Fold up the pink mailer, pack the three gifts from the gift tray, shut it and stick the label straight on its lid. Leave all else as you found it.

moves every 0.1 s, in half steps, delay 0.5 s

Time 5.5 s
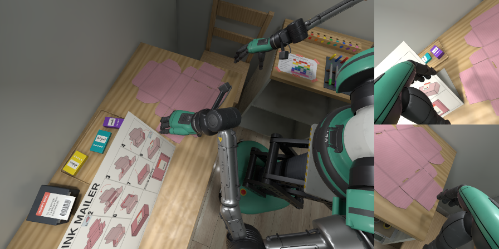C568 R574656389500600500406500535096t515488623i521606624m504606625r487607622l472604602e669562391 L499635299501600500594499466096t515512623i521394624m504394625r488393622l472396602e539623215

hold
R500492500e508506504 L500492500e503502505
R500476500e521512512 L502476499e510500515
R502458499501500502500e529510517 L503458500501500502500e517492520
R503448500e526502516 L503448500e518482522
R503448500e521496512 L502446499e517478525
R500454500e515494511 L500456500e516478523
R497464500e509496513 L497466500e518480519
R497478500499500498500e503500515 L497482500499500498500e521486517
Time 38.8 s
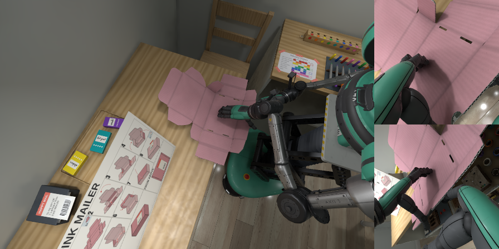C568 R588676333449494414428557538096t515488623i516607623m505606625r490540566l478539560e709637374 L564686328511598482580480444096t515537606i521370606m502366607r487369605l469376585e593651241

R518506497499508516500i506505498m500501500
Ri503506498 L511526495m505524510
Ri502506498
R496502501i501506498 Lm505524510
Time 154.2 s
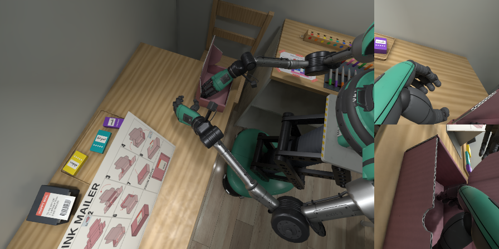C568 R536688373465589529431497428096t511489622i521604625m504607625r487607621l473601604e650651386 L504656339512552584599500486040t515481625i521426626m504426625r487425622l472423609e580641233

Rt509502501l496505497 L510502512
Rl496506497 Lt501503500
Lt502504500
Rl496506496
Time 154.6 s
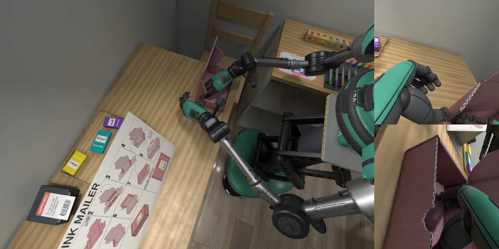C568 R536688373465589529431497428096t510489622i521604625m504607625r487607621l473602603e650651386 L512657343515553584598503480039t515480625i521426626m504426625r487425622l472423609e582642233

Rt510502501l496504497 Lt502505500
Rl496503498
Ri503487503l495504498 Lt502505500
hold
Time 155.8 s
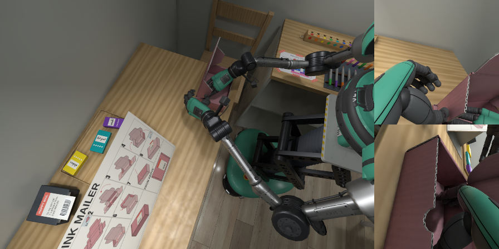C568 R536688373465589529431497428096t510489622i520604625m504607625r487607621l473604602e650651386 L516657345520553583597504474040t515481624i521426626m504426625r487425622l472423609e581642233

Rl493505497
Ri504488503
Rl492505496
Rt511502501
Ri504487503
Lt502502501
hold
Rt512502501l492505496
hold
Lt501503500
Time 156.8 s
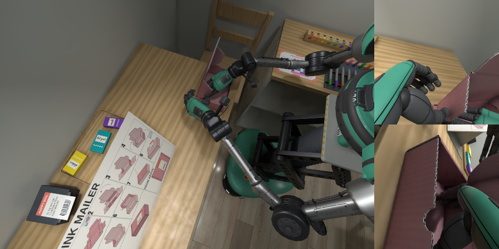C568 R536688373465589529431497427096t510489622i520604625m504607625r487607621l473604602e650651386 L516657345520553583597504474040t515481624i521426626m504426625r487425622l472423609e581642233

hold
Rl491505496
Rt512503501i505487503
Rl491506496 L500502516500504498500t500502500
L506500534500508496500
L502498546498510496500
Rt512502501l492505496 L496496550498508496500t501502500
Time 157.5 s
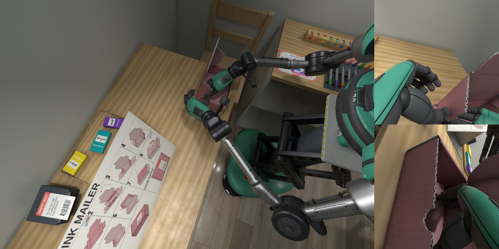C568 R536688373465589529431497427096t511489622i520604625m504607625r487607621l473604602e650651386 L516657345520553583597504474040t516481625i521426626m504426625r487425622l472423609e581642233

L486494548498504496500
L482496544498502496500t502501500
Rl493503497 L484498532
Rl494503497 L490502518t502499500
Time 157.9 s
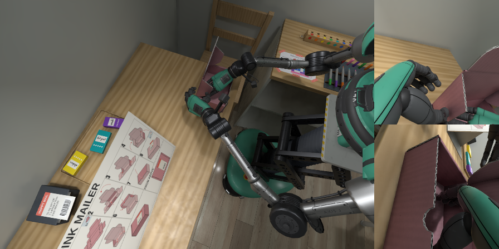C568 R536688373465589529431497427096t511489622i521604625m504607625r487607621l472605602e650651386 L518656349524552582595503470040t514481625i521426626m504426625r487425622l472423609e580641235

Ri504488503l494503497
Rl494503498 Lt502498500
Rl495502498 Lt502497500
hold
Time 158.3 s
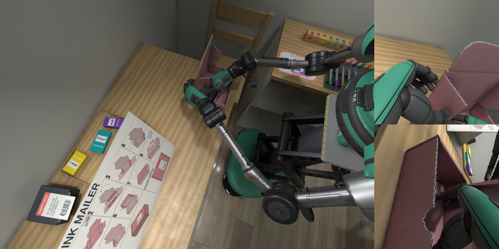C568 R536688373465589529431497427096t511489622i521603625m504607625r487607621l471606601e650651386 L516655358528552580594500467042t514483624i521426626m504426625r487425622l472423609e575640243

Rl496502498
Rl497502498 Lt502498500
Rl497502498 Lt502498500
Rl497501498 Lt502497500
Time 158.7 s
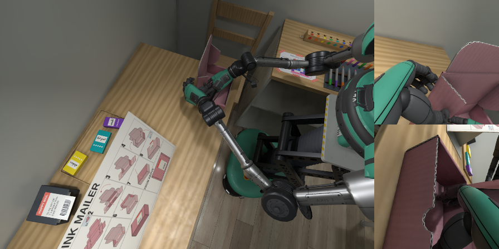C568 R536688373465589529431497427096t511489622i521603625m504607625r487607621l471606601e650651386 L515655359528552580594500467042t514483624i521426626m504426625r487425622l472423609e574640245

Ri503488503
Rt511503501l498501499 Lt502498500
hold
hold
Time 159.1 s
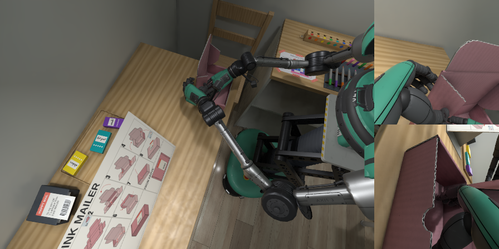C568 R536688373465589529431497427096t512489622i522603625m504607625r487607621l471605602e650651386 L515655359528552580594500467041t515482624i521426626m504426625r487425622l472423609e574640245

Rt510503501i502489502l499502498
hold
hold
hold
hold
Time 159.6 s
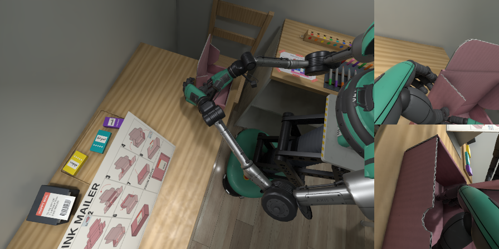C568 R536688373465589529431497428096t512489622i522603625m504607625r487607621l471604602e650651386 L515655359528552580594500467040t515480624i521426626m504426625r487425622l472423609e575640245

Ri501488503l499503497
hold
Lt501499500
hold
Rt510503501l500503497
Rl500503497
Rl499503498
Rl499501499 Lt500499500
Ri501488503l499501500
Li500502500m500502500r500502500l500503500
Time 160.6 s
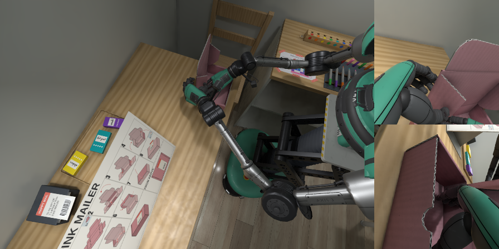C568 R536688373465589529431497428096t511489622i522603625m504607625r487607621l472604602e650650386 L515655359528552580594500467040t516481624i521426626m504426625r487425622l472423609e575640245

L498502506t500499500i500506500m500505500r500506500l500506500
Rt510502501 L500502508m500505500
L500504510i500506500m500505500r500506500l500506500
L502504512t501500500i500506500m500505500r500506500l500505500
L502504512i500506500m500505500r500506500l500505500
Rt510503501i501489502 L502504510i500506500m500505500r500506500l500505500
Li500506500m500505500r500506500l500505500
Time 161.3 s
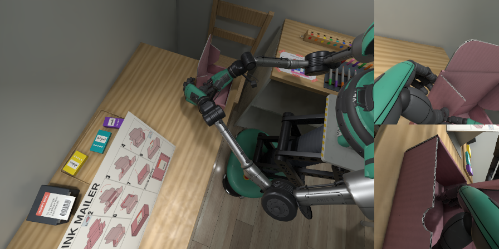C568 R536688373465589529431497428096t511489622i521603625m504607625r487607621l472604602e650650386 L515655359528553580594500467037t515481625i521429626m504429625r487428622l472427609e575640245

L498502506i500506500m500505500r500506500l500505500
Li500506500m500505500r500506500l500505500
R502530510i501488503 Li500501500m500505500r500506500l500505500
Rl499500500 Li500499499m500505500r501502499l500505500
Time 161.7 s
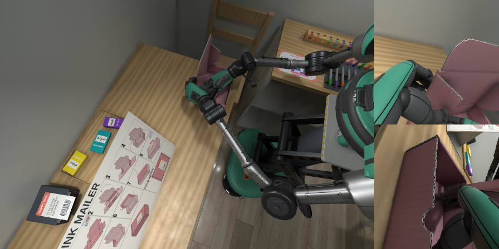C568 R536688373465589529431497427096t511489622i521603625m504607625r487607621l472604602e650650386 L516655361528552580594500467030t514481624i521436626m504435625r487436622l472433609e575640246

Rt510503501 Lm500506500l501505500
Lt502490499i500505499m500501499r501503499l501505500
Lt503473494i499514496m500505497r500503499
Lt505459486i498521492m501509494r500504498l500502500
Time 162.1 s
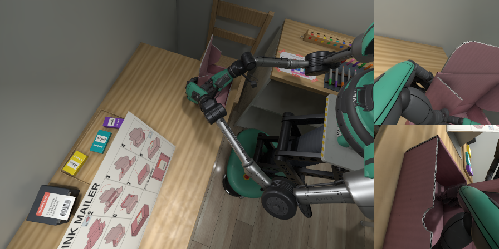C568 R536688373465589529431497427096t511489622i521603625m504607625r487607621l472604602e650650386 L517655361528553580594500467026t514483625i521442626m504441626r487443622l472440609e575640246

Lt505460483i498521489m501512493r501507497
Rl498500500 Lt503472487i500520489m501511494r501504498
Lt504470486i501524488m501514494l500504500
Li499523489r500503499
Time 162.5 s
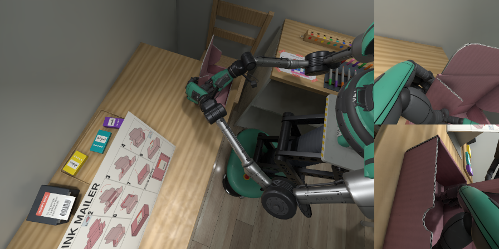C568 R536688373465589529431497427096t511489622i521603625m504607625r487607621l473604602e650650386 L517655361528553580594500467022t514480624i521444625m504444626r488444622l473446609e575640246

Lt503468485i498524489m501514494
Lt504467484i498523488l501502499
Rl498499500
Rl498498501
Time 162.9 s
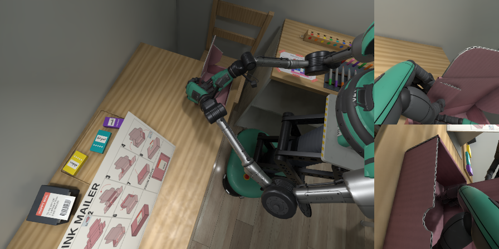C568 R536688373465589529431497427096t511489622i521603625m504607625r487607621l473604602e650651386 L517655361528553580594500467002t515465622i520449624m505448623r488447620l472447609e575640246

Rl497498501
Rl498496502
Rl497498501
Rl498498501
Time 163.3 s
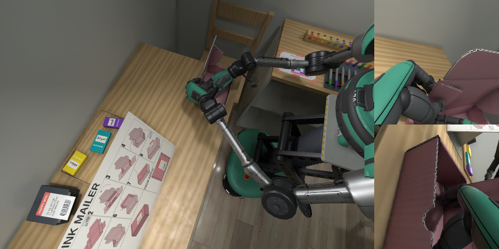C568 R536688373465589529431497427096t511489622i521603625m504607625r487607621l473604602e650651386 L517655361528552580594500467001t516467623i521451625m506450625r488448620l472450609e575640246

Rl498498501 Lt502466483m498513492r500503499l502500500
Rl499497502
Rl499496502 L498502506
Ri502488503l499495503
Rl500494502
hold
Rl500501499
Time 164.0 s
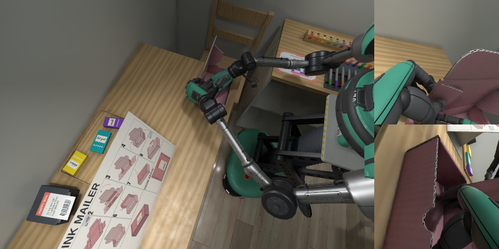C568 R536688373465589529431497427096t511489622i521603625m504607625r487607621l472601603e650650386 L517655361528553580594500467001t516467623i521451625m507450625r488448620l473450609e575640246

Rl500509497 Lt502467484m500512493r501504499
Rl500510496
Rt511503502l500508497
Rl499505497
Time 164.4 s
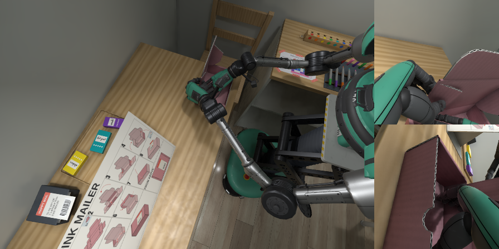C568 R536688373465589529431497427096t511489622i521603625m504607625r487607621l472595606e650650386 L517655361528553580594500467001t515467623i521451625m505450624r487448620l473450609e575640246

Rt511503501l498505497 Lt500482494i499512495m500506497r500502499l500500499
Rl498503498 L500502504500502498500t500499500i500500501m500501500r499500500l500499500
Rt511502500l498502499 L502502504t500501500i500499500m500499500r500499500
Rl497501500 Lt500501500i499497500m500498500r500498500l500498501
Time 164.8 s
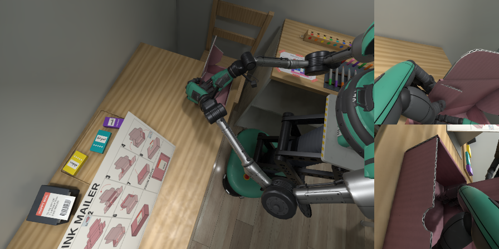C568 R536688373465589529431497428096t511489622i521603625m504607625r487607621l473600604e650650386 L517655361528553580594500467001t515467623i521451625m505450624r488449621l473450609e575640246

Rt510502501l497502500 Lt500501499i500495500m500498499r500498500l500497500
Rt510503502l497501500 Lt501501499i500495500m500497500r500497500l500497500
Rt509503502l496503498 L494502496t501506500i501483499m500487500r500491500l500488500
Rt509504501 L492502480t501512501i500474497m500486500r500485500l500481501e498494476
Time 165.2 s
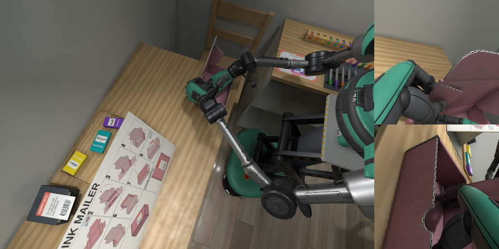C568 R536688373465589529431497427096t511489622i521603625m504607625r487607621l474603602e650650386 L517655361528552580594500467003t515468623i523451625m505450625r487449621l473450608e575640246

Rt510502501l496503498 L488504462t501513501i500473495m500485500r500488500l500483500e500492462
Rl496504498 L486504450500498500500t501510501i499487500m500491501r500490501l500489500e504492454
Rt510503501 L488498438t500502500i500500502
Rt509503501l495504497 L489494428t500496500
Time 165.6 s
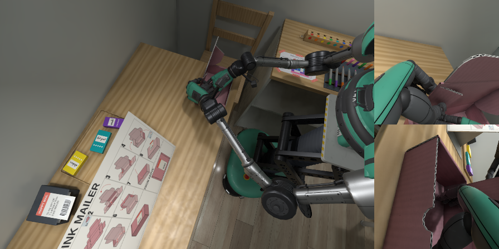C568 R536688373465589529431497427096t511489622i521603625m504607625r487607621l473603603e650650386 L517655361529552580594500466008t514472623i521450625m505447624r487446621l473447609e575640246

L491492428t500493500i500505501m499499500
L494494440t500493501r500499500
Ri503488503 L494496460t500496500
L496500484
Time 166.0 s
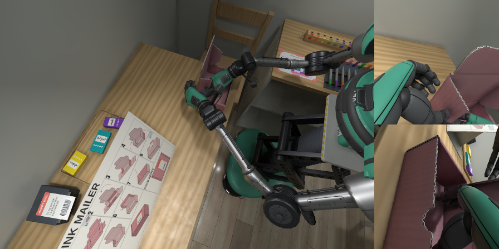C568 R536688373465589529431497427096t511489622i521603625m504607625r487607621l473603603e650650386 L516655354528552580594500467043t515485624i521423623m505431625r487432621l473428609e575639239

Lt500499500
hold
hold
hold
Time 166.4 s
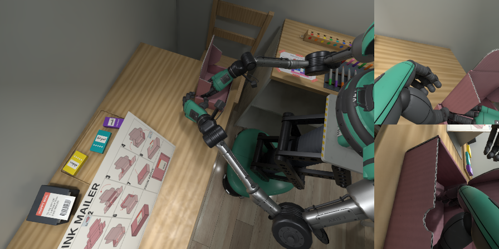C568 R536688373465589529431497427096t510489622i520603625m504607625r487607621l472604602e650651386 L515653338528552581595500467036t515480624i521429625m504429625r487429622l473426609e577636227

Ri504489502
L494504502
Rt510503501
Ri504488503
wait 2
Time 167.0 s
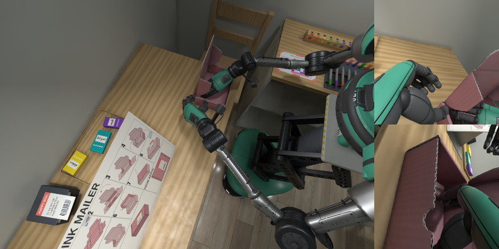C568 R536688373465589529431497427096t510489622i520603625m504607625r487607621l472604602e650651386 L515652336528552581594500467034t515478625i521429625m504428625r487428622l473426609e578635225

hold
Rl495504498
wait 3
Rl495502499
Rl495501499
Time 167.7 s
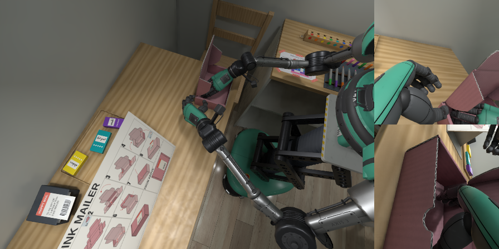C568 R536688373465589529431497428096t511489622i521603625m504607625r487607621l473604602e650651386 L514652336528552581594500467034t515478625i521429625m504428625r487428622l473426609e578635225

hold
Rl495500500
Rl495501500
hold
Rl495499501
Rt510503501l495500499
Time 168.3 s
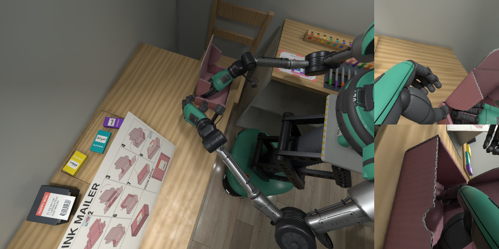C568 R536688373465589529431497428096t511489622i521604625m504607625r487607621l472605602e650651386 L515652336528552581594500467034t515478625i521429625m504428625r487428622l473426609e578635225

hold
Rl495499500
hold
hold
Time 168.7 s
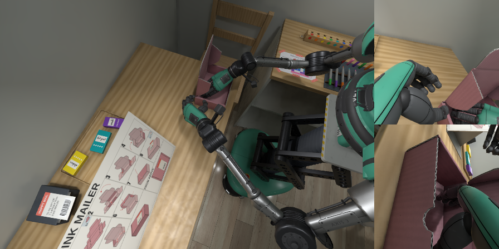C568 R536688373465589529431497428096t511489622i521603625m504607625r487607621l472605602e650651386 L515652336528552581594500467034t515478625i521429625m504428625r487428622l473426609e578635225

hold
Rt510503502l496498501
R506516508l496497502 L492498490
R514490506l496496502 L484490468
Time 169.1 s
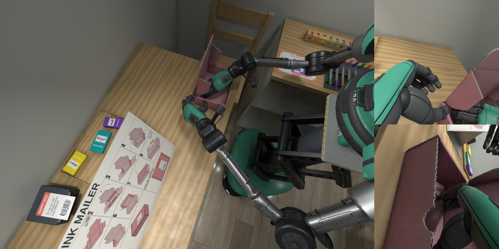C568 R536688373465589529431497427096t511489622i521603625m504607625r487607621l471605601e650651386 L514652336528552581594500467034t515478625i521429625m504428625r487428622l473426609e578635225

R522462502t510502501l497495503 L478480440
R526438496t503499500l499495503 L473468414
R532422492500500500500t496497499i498509498l504500501 L473464398
R540412490t495496499i497513497 L469464396
R554414494i497512497l504503498e524494516 L471470408
R572424497t498498500l501504498e542494516 L477476430
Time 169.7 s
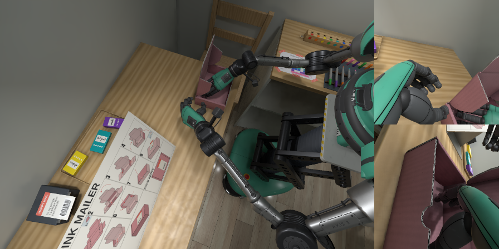C568 R538686373467590529431498428094t519491624i524594627m504607625r487607621l468602603e651650386 L512651331528552580594500467034t515478625i521429625m504428625r487428622l473426609e578634222

R576428509500500498500e542488524 L486486456
R566424526500498496500e526482532 L494492480
R542418542
R516412554498498496500
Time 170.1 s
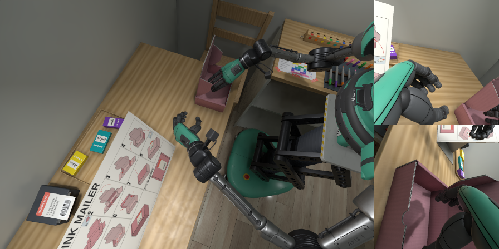C568 R545669372466589529431497428096t517489623i522602625m504607625r487607621l471601604e654649390 L506644311528552581595500467034t515478625i521429625m504428625r487428622l473426609e580627211

R498412560498498500500
R488416560498496504500
R488430554500498504500
R492448548502504500500
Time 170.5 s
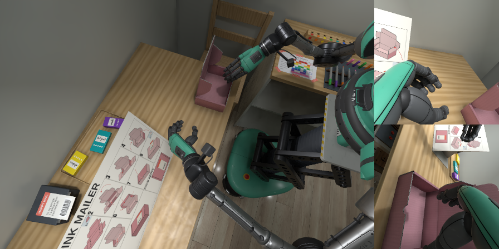C568 R560653375467590528431498427096t515487623i521605624m504607625r487607621l472603603e662647395 L503641302528552581594500467034t515478625i521429625m504428625r487428622l473426609e581624207

R496468532504506498500
R498486514
hold
hold
